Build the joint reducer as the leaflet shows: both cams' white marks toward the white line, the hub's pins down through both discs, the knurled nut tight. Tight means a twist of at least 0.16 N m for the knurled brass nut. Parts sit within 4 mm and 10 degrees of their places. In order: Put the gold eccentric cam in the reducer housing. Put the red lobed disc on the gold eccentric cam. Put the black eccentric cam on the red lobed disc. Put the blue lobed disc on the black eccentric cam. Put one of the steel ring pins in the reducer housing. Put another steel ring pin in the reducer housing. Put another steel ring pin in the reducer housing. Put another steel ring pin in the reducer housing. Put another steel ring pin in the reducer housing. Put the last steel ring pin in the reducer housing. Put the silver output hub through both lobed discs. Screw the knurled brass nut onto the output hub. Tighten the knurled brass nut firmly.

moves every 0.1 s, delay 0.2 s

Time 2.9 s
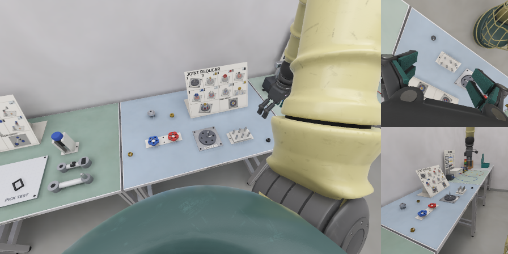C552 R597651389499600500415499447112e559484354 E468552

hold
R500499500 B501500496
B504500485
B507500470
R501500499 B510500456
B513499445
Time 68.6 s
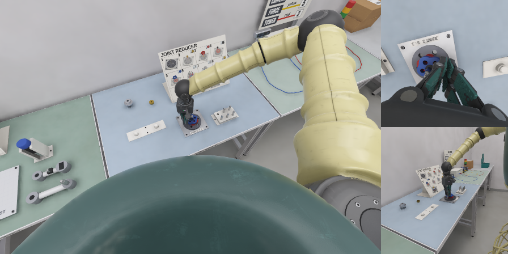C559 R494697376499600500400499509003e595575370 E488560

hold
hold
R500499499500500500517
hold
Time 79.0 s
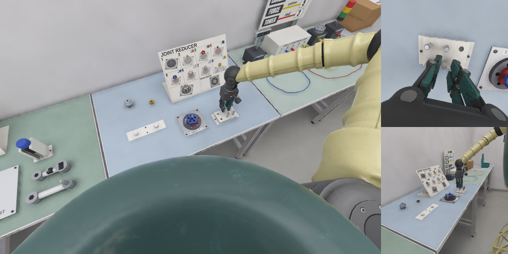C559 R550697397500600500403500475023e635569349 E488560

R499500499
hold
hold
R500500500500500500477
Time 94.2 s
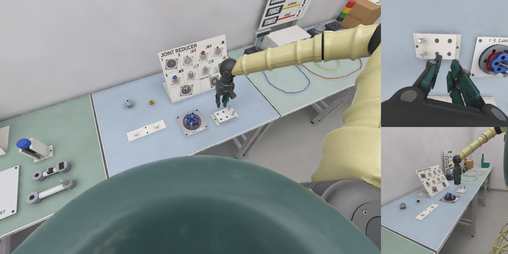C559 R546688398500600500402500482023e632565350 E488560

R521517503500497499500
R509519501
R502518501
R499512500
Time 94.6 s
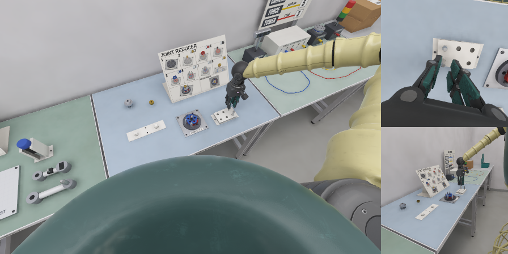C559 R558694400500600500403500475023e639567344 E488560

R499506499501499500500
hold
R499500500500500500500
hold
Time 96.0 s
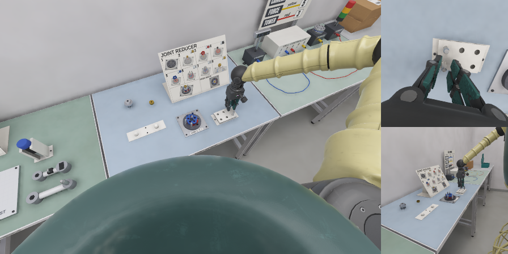C559 R559699400500600500403500475023e638570346 E488560

hold
hold
hold
hold
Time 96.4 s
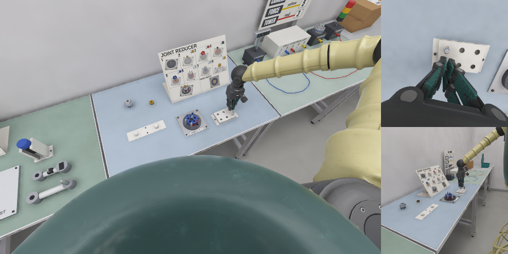C559 R559699400500600500403500475004e638569346 E488560

R499494500
R499483500
R493475496500501500500e505492495
R481472489500504500500e503491497
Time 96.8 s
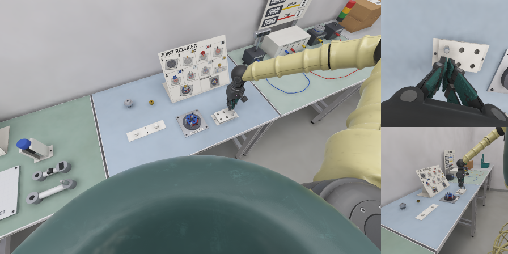C559 R559697400500600500403500475003e638569345 E488560

R469476483500506500500
R459481478500508500500
R453487475499510499500
R452491475499511500500
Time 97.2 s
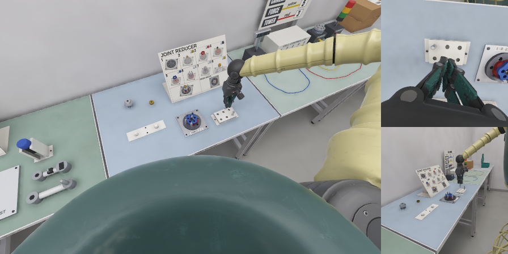C559 R549687395500600501402500481003e639565345 E488560

R451496474500511500500e474500520
R452499473500511500500e470504521
R453501474500510500500e468506521
R455504475500508501500
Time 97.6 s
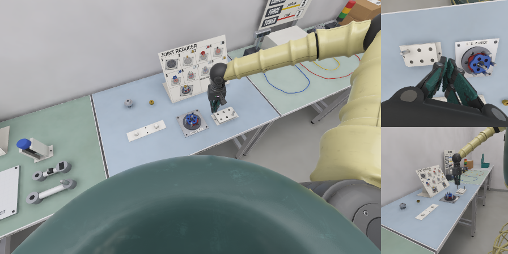C559 R529684384501600500400501497003e628563353 E488560

R464508480500506501500
R478512488500504501500
R490517495
R498520498
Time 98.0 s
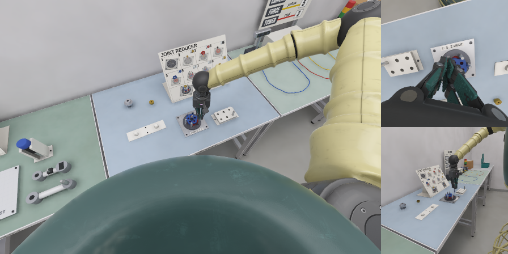C559 R512686375500600500400500509003e615565361 E488560

R500516500
R500509500
R499503500
hold
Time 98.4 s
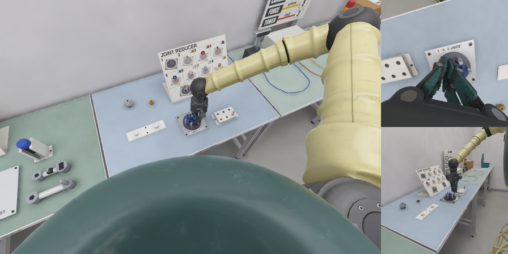C559 R511693374500600500400500509003e611569363 E488560

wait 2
R500500500
R498502500
R498503501
R498504501
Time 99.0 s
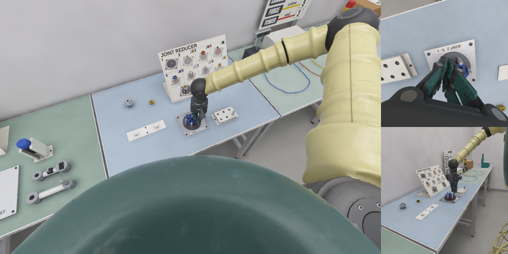C559 R511694374500600500400500509003e611570364 E488560

R499504500
R500503499
R500502500
R500502500
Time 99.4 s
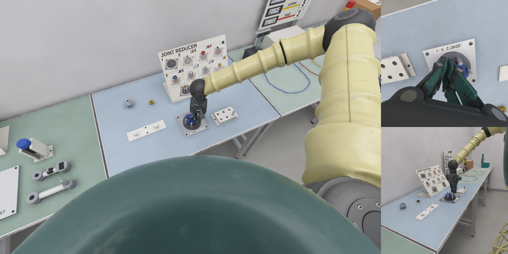C559 R510695374500600500400500509003e610571364 E488560

R500502500
R500502500
R500503499
R500504499
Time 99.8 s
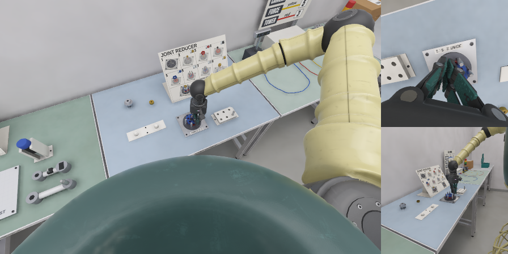C559 R510696374500600500400500509003e609571364 E488560

R500504500
hold
hold
hold
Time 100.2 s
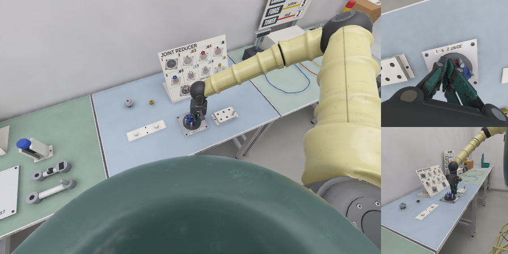C559 R510698374500600500400500509003e609572365 E488560

R499500500500500500517
hold
hold
hold
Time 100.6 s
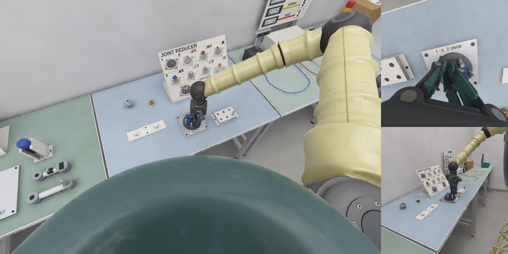C559 R510698375499600500400499509018e609572365 E488560

hold
hold
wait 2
R500490499e503498498
R500480499
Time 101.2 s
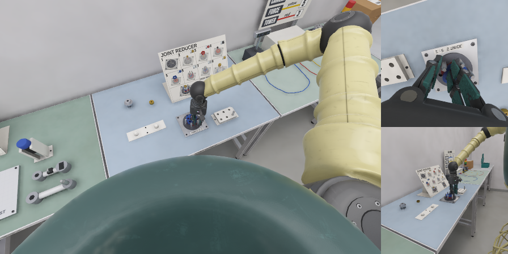C559 R510698374499600500400499509023e609572365 E488560

R502476500
R505479501500499499500
R516484506500497499500
R529490510500495500500e527492485
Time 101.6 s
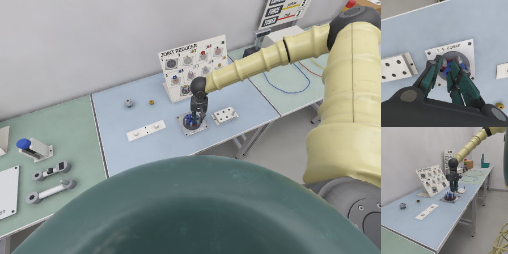C559 R511691375500600500400499509023e611569364 E488560

R540494512499493500500e534497480
R546497513499492500500
R548499515500491500500
R548499516500490500500
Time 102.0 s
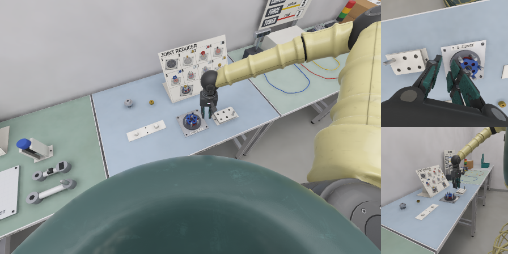C559 R524687379500600500400500501023e621565358 E488560

R548502515500489499500
R547503515500490499500e528502477
R547507514500491500500e526506477
R544510514500492500500e523506479
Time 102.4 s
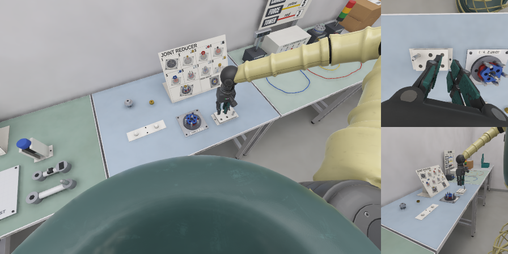C559 R545687386500600500401500485023e636563347 E488560

R532514510500494499500e512506489
R520517506500497499500
R508519502
R502518501
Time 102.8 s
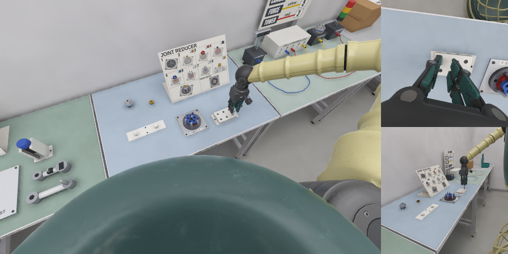C559 R561692391500600499403500475023e645566339 E488560

R499512500501500500500
R499506500
hold
hold
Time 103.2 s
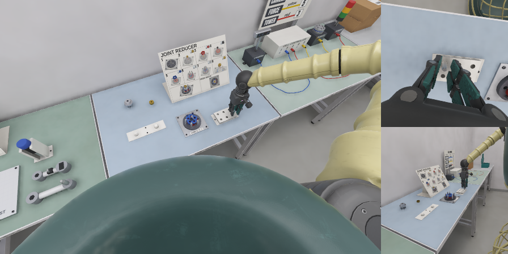C559 R563699391500600500403500475023e644569340 E488560

hold
R499499500500500500477
hold
hold
hold
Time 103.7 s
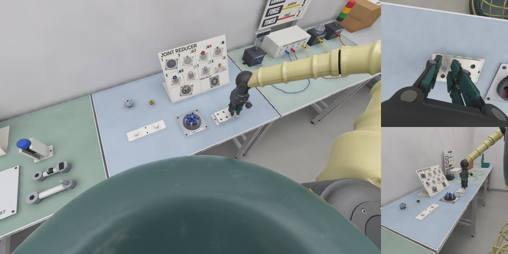C559 R563699391500600500403500475022e644569340 E488560

hold
R500500499
R500494499
R499483499
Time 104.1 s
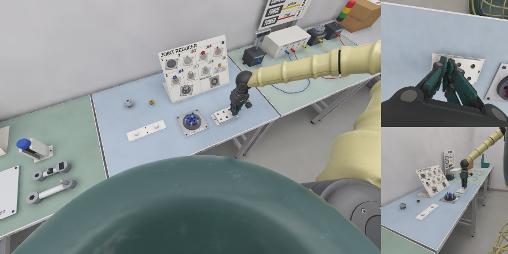C559 R563699391500600500403500475003e644569340 E488560

R493475499500501500500
R481473497500504500500
R467476496500506499500
R456482494499508499500e478494520
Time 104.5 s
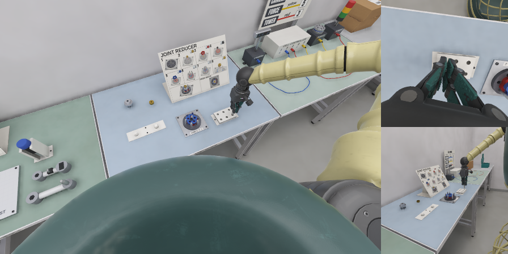C559 R561692391499600500403500476003e645566339 E488560

R449487493499510500500e471497525
R447491493500511500500e469497526
R447495492500511500500e463499528
R447499492500511500500e462501527
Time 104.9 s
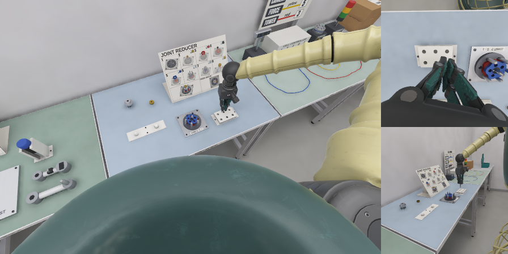C559 R542684388500600500401500489003e637563346 E488560

R449501493500510501500e461504525
R452504494500508501500e464506522
R463508494500506500500
R478513497501503500500
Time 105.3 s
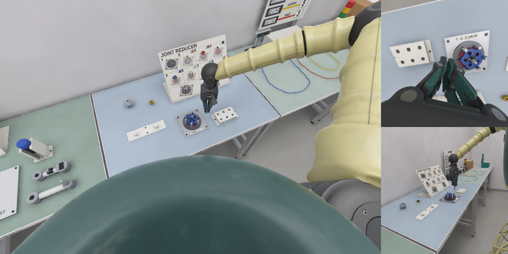C559 R520684385500600500400500505003e621563358 E488559

R490516499501501501500
R498519499
R500516500
R500509500
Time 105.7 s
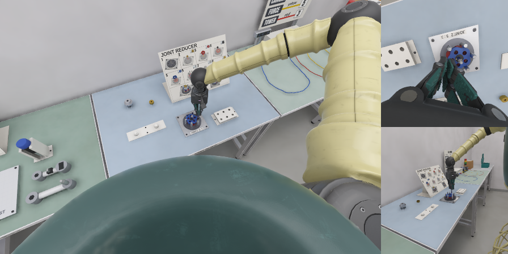C559 R512690384500600500400500509003e610566364 E488560

R500503500
hold
R500500499
hold
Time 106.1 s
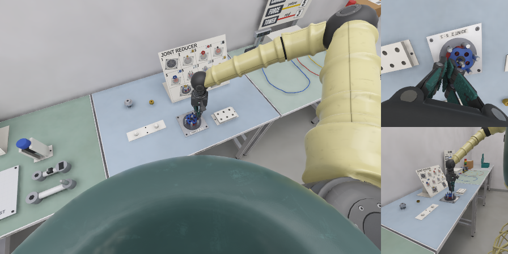C559 R512693384500600500400500509003e609569365 E488560

hold
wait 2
R499501499
R498502499
R498504499
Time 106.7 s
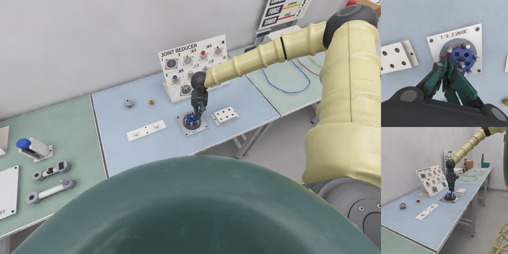C559 R512694384500600500400500509003e609569365 E488560

R499504500
R500503500
R500502500
R500502499
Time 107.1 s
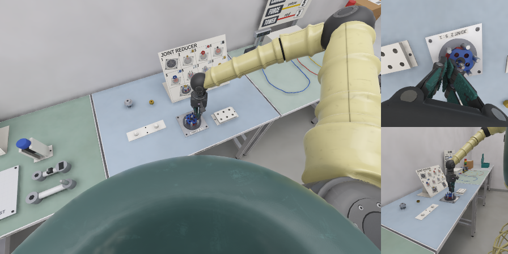C559 R511695384500600500400500509003e608570365 E488560

R499502499
R499502499
R500502500
R500503500
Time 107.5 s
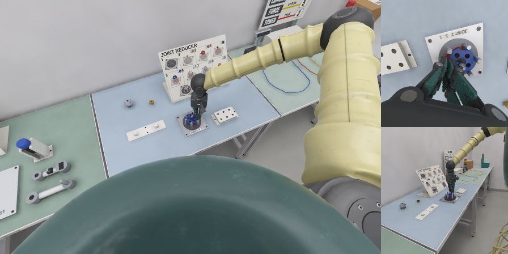C559 R511696384500600500400500509003e608570365 E488560

R500505500
hold
hold
hold
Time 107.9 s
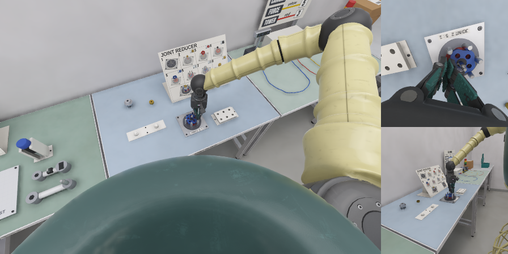C559 R511698384500600500400500509003e608571365 E488560

hold
R500501499
hold
hold
R500500500
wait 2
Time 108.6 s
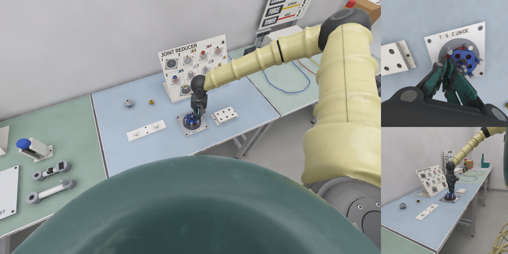C559 R511698384500600500400500509003e608571365 E488560

hold
R500500500500500500517
hold
hold
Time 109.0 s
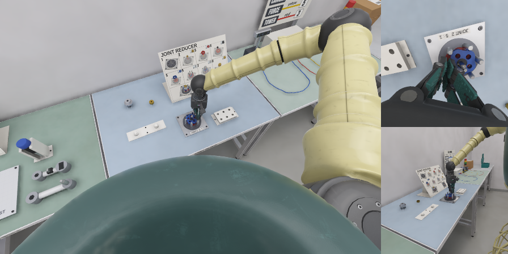C559 R511698384500600500400500509003e608571365 E488560

hold
hold
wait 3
R499490499
R499480499
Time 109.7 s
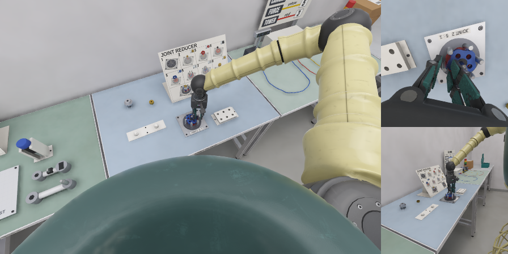C559 R511698384500600500400500509023e608571365 E488560

R496476500
R491479502500501500500
R477485506500502499500
R463490511500502499500
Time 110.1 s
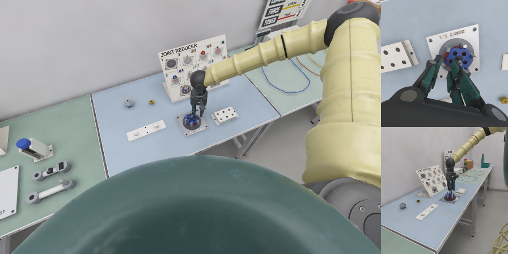C559 R510690384500600500400499509023e609567365 E488560

R452494513500503500500e459503516
R448496513500504500500e458507515
R448497513500505500500
R449497513500505500500
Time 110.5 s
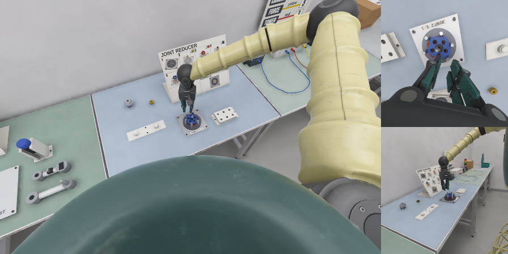C559 R494687388500600500401500513023e597566369 E488559

R448497514500505501500
R448499513501505500500
R448499513501505500500
R448499513501505501500
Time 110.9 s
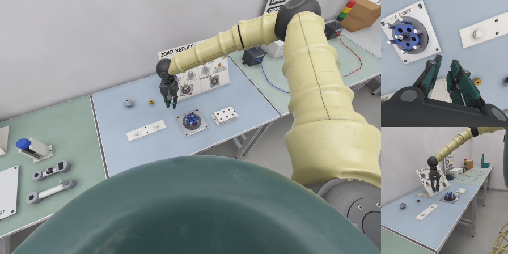C559 R472685394500600499402500521023e577568375 E488560

R448500514501506501500
R448500514501506500500
R448500514500505500500
R448501513501505501500
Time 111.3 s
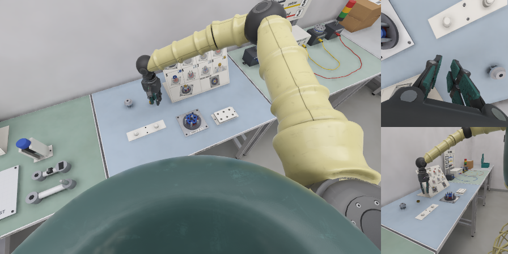C559 R449685400500600500404500529023e556572377 E488560

R448501513501505501500
R449502514501504500500
R449503514501504500500
R450503513501504501500
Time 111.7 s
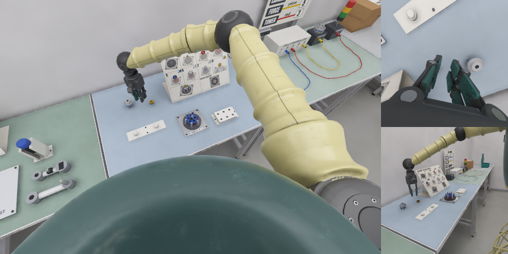C559 R427686406501600499407501536023e534577375 E488560

R458505511501503501500
R469507509
R484512505502501500500
R496516502
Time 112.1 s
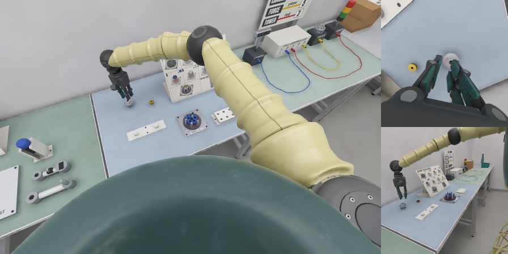C559 R408687411500600499409501541023e513585369 E488560

R501513500
R501506500
R501501501
hold
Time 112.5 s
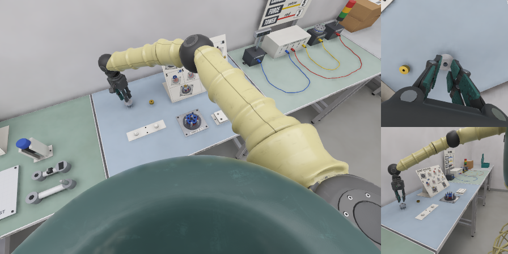C559 R405693412501600500409500541023e506590367 E488560

hold
R500500500
R500501500500500500527
R499504500500501500500
R499507501500502500500
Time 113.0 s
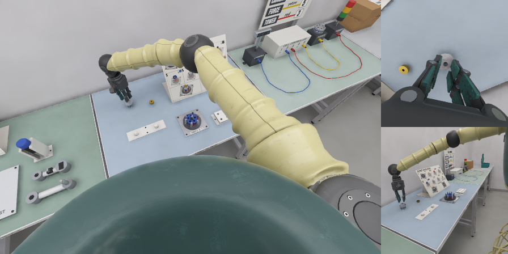C559 R405693412500600500409500541023e507590367 E488560

R499509502500502500500
R499510502500502500500
R499512500
R500513500
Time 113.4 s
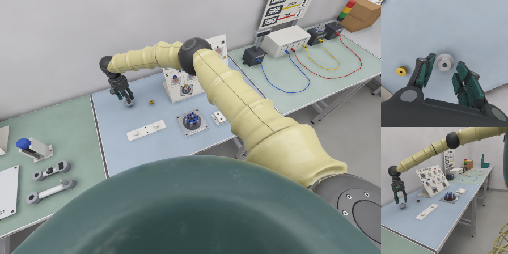C559 R405696413500600500410500543050e505592366 E488560

R500510500
R500505500
hold
R500500499
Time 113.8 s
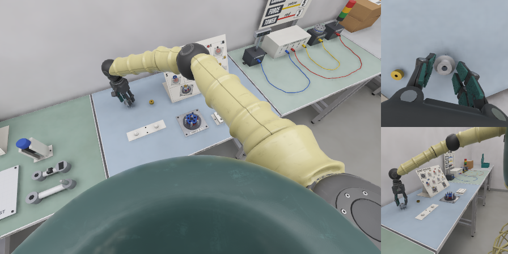C559 R404701413500600500410500544050e504596365 E488560

hold
hold
R500500500500500500470
hold
hold
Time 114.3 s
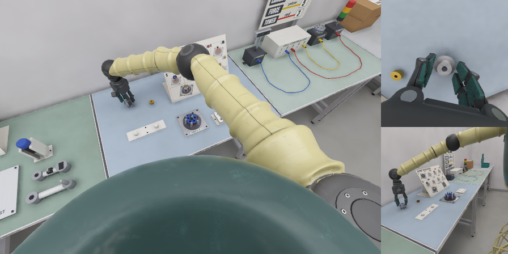C559 R404701413500600500410500544050e504596365 E488560

hold
R500499500
R501489499
R505478498
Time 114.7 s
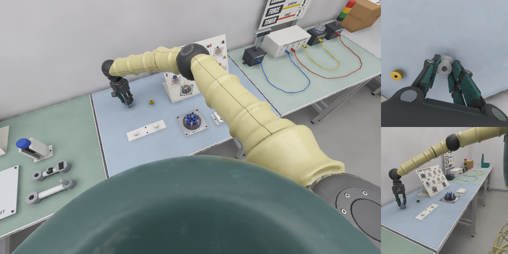C559 R404701413500600500410500544029e504596365 E488560

R518469495500501500500
R531467490499502500500
R541470487499502501500
R547477485499503500500
